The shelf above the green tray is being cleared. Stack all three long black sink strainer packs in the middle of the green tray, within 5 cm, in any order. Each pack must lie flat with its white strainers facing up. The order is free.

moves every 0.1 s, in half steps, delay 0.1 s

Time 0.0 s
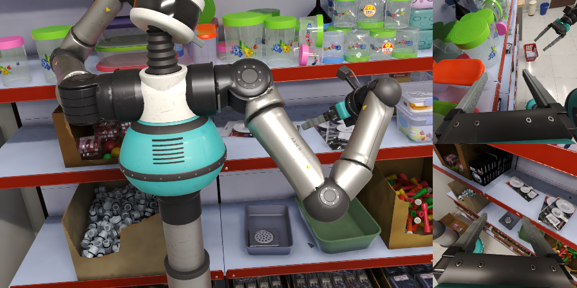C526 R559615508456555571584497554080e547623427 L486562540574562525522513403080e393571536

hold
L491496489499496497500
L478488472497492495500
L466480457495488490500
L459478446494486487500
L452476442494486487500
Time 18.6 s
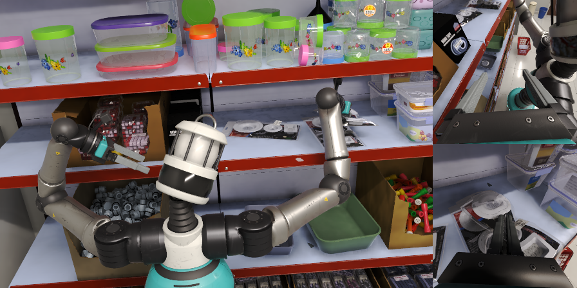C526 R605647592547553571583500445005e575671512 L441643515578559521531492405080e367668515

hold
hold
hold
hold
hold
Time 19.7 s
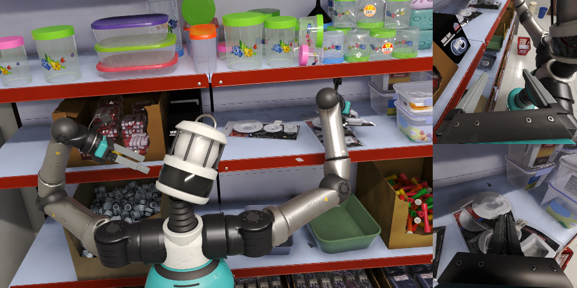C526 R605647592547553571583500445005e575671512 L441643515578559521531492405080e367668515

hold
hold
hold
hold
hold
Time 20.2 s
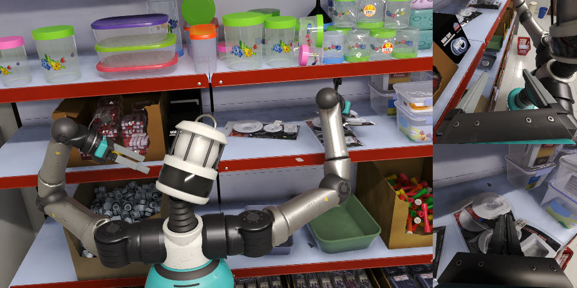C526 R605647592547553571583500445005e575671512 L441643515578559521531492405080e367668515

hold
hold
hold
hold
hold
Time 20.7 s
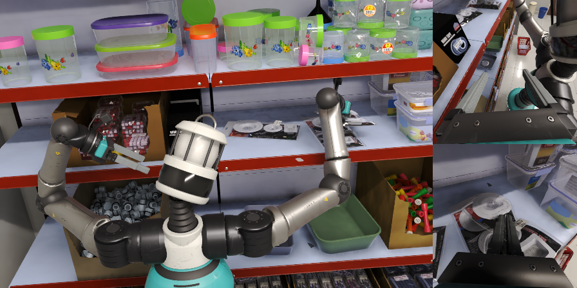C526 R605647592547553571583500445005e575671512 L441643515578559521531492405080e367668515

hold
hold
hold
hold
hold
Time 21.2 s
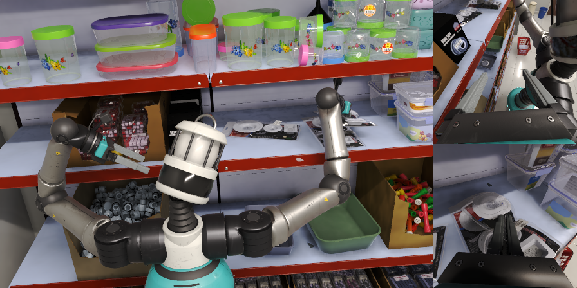C526 R605647592547553571583500445005e575671512 L441643515578559521531492405080e367668515

hold
hold
hold
hold
hold
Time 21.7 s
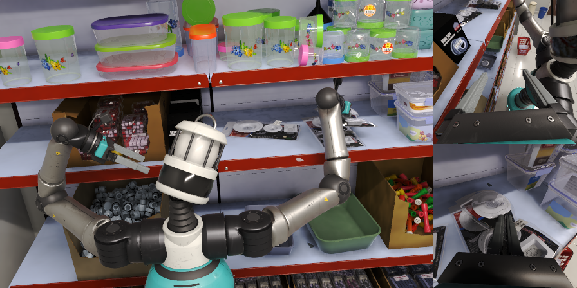C526 R605647592547553571583500445005e575671512 L441643515578559521531492405080e367668515

hold
R508498477508496503500
R514494452516492503500
R523490430520492504500
R526490420517496506500
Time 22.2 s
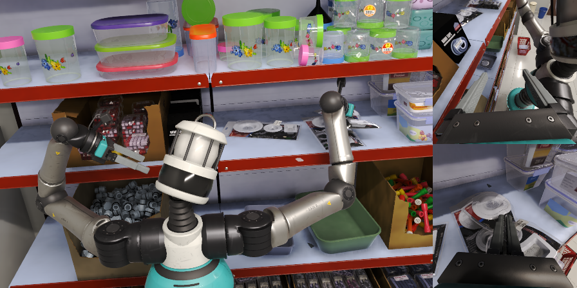C526 R606647587544549575585504447005e579673505 L441643515578559521531492405080e367668515

R534488410513500506500
R538486405507504504500e519454353
R541486402501512503500e504448373
R546492397495520503500
R552512401487522502500
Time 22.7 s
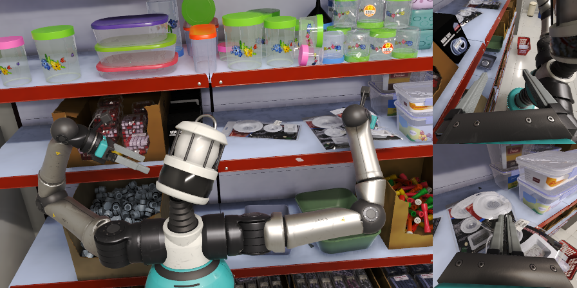C526 R616643561546544577582512444005e585665466 L441643515578559521531492405080e367668515

R547534408481518500500
R533562433480506498500
R518590458478496497500
R506606481480486496500
R499612496482480496500e488522458
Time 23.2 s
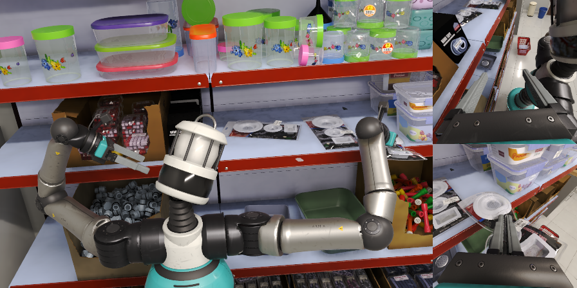C526 R626659542553555565578500437005e581664448 L441643515578559521531492405080e367668515

R494612506484478497500e492522472
R489614515485476495500e494516481
R485610520485474495500e497512491
R484608524487474496500e501512498
R484604530489476496500e506514508
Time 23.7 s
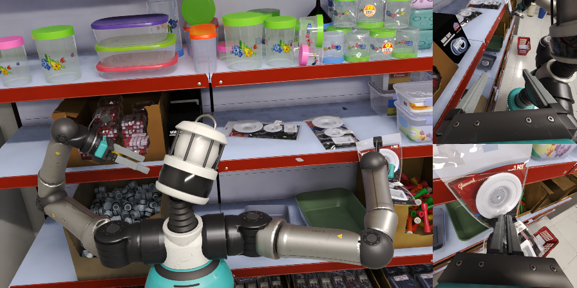C526 R623689545541561568589489456005e580669443 L441643515578559521531492405080e367668515

R483604539491478497500
R482596547492482497500
R482594555492484497500
R481584565496488501500
R479572575499494504500
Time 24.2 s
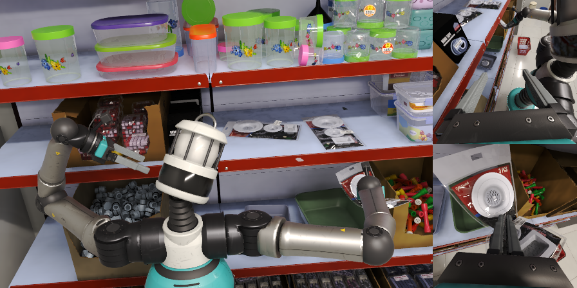C526 R619716558530565570595485474005e584672453 L441643515578559521531492405080e367668515

R480558586501500504500
R479546594504506508500
R481532597505510510500
R481524601507514511500
R481526603507516511500
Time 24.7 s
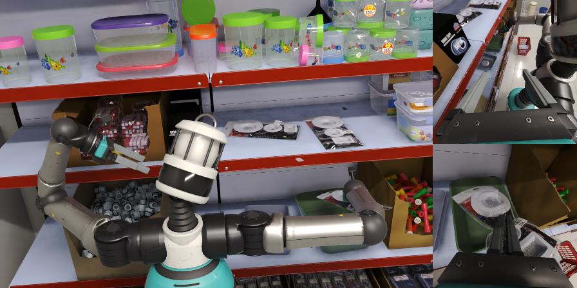C526 R614728580527566570595491471005e586675473 L441643515578559521531492405080e367668515

R480534599508514509500
R478550587508512507500
R479566571509510505500
R482584541506506502500
R486598510504502499500
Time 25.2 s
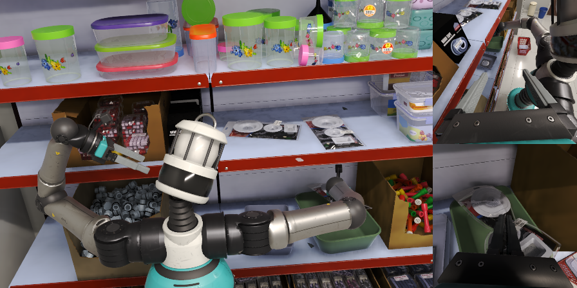C526 R607743606530563571591502460005e580685501 L441643515578559521531492405080e367668515

R489598494503500497500
R492588491e485538520
R496570494501500498500
R497554497
R497548495
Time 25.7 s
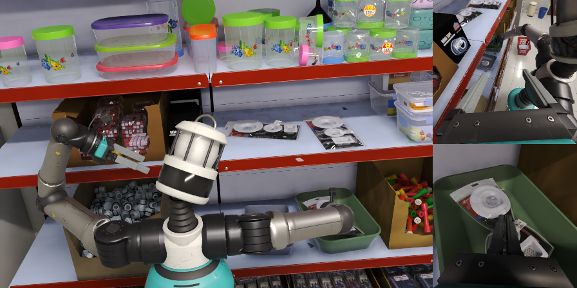C526 R605766605532562572591500460005e576695505 L441643515578559521531492405080e367668515

R498542499500500500540
R500526500500500500540
R500508500500500500540
R503500499501500498540
R500500500500500500540
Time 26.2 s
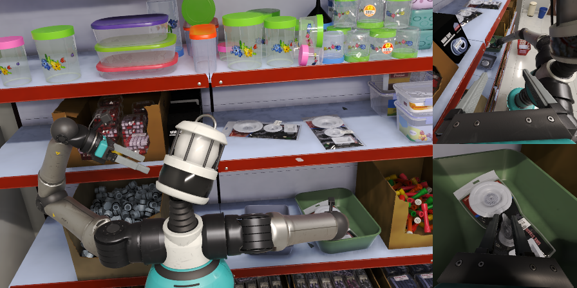C526 R605773605532562572592500460036e574699507 L441643515578559521531492405080e367668515

R500500500500500500539
hold
hold
hold
hold
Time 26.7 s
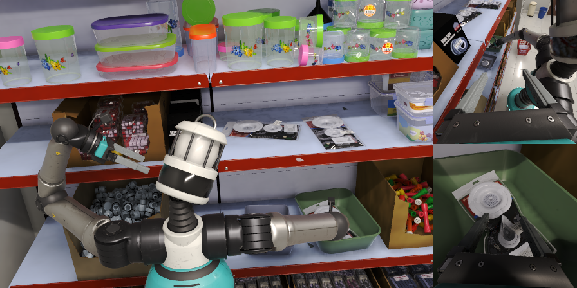C526 R605773605532561572592500460080e574700507 L441643515578559521531492405080e367668515

hold
hold
hold
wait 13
R499480496
R499458489
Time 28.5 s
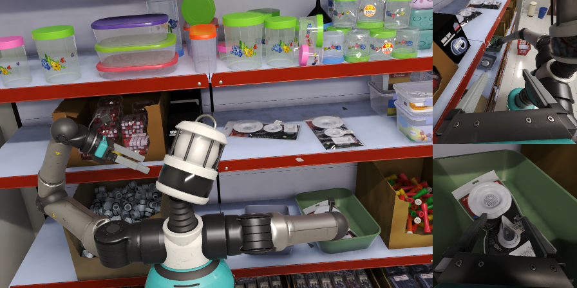C526 R605773605532561572592500460080e574699507 L441643515578559521531492405080e367668515

R501438479499504502500
R502432469499506504500
R504422457499508504500
R507418446499510504500
R510418438498512506500
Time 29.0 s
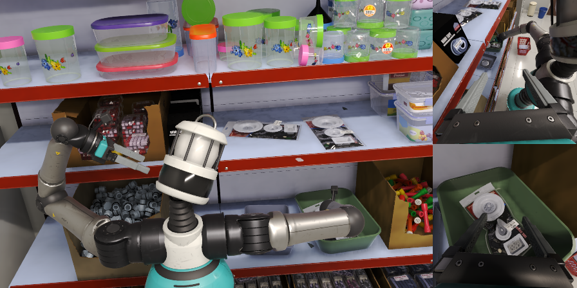C526 R605753595535563570589502454080e583686492 L441643515578559521531492405080e367668515

R511420434498512506500
R512426430498514506500
R516428427497516508500
R517430423497516508500
R517432422497516508500
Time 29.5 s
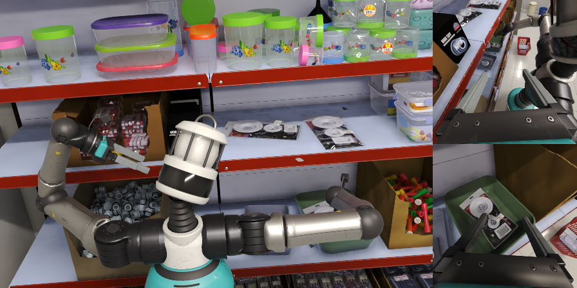C526 R609734577539566564582505444080e586675476 L441643515578559521531492405080e367668515

R517430423497516508500
R516428425498516506500e490478429
R516426425497514503500e486478434
R517426428497512503500e483478442
R516422434497510503500
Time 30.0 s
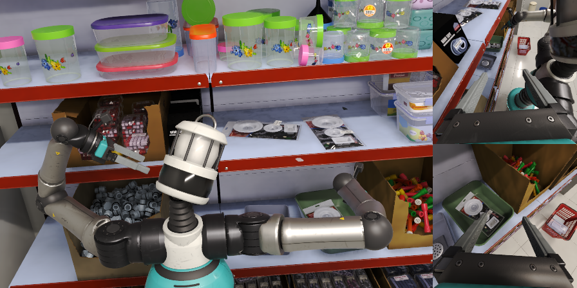C526 R613712554545570556573508432080e583666454 L441643515578559521531492405080e367668515

R516416438497508501500
R516412444495506496500
R515410454494502494500
R516404463495496490500
R516400471494492487500e496490494
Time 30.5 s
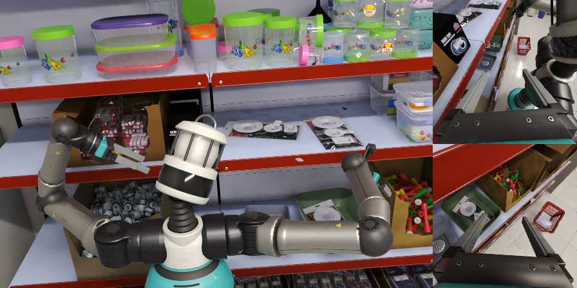C526 R617690541549570552571503429080e579662445 L441643515578559521531492405080e367668515

R519398481493490483500e502494507
R521396492494488479500e504490514
R525404508498486474500
R520412528502484473500
R493438559506478483500
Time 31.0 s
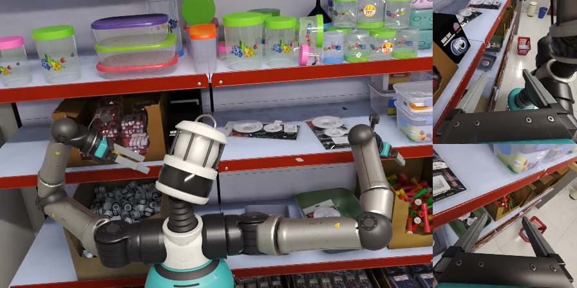C526 R622663539555562555577486438080e580659447 L441643515578559521531492405080e367668515

R464462585509474492500
R445480596508472501500
R440488592508472507500
R445494577506476508500
R454496563504480506500
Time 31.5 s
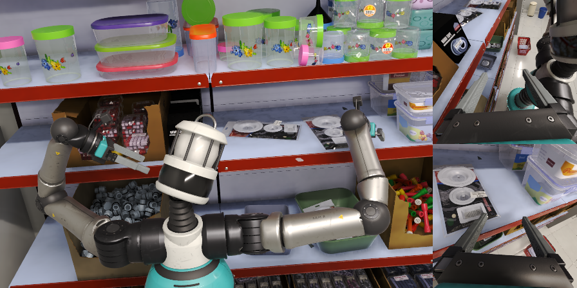C526 R611655561541557572590488458080e584661463 L441643515578559521531492405080e367668515

R458496556504482506500
R465500548504484508500e501508540
R470502541502486507500e496472507
R469496536503488505500e491452495
R468498540503488505500e490454499
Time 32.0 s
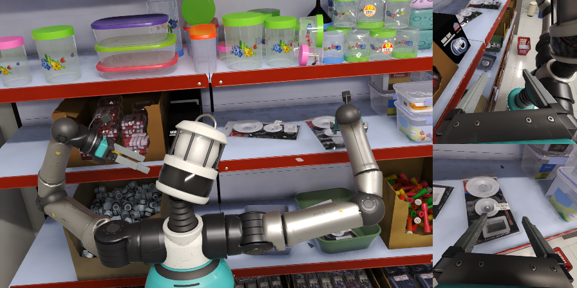C526 R600654576525557578596495473080e585660474 L441643515578559521531492405080e367668515

R463500547502486507500e489458509
R463500547502484507500
R475500530501490504500
hold
hold
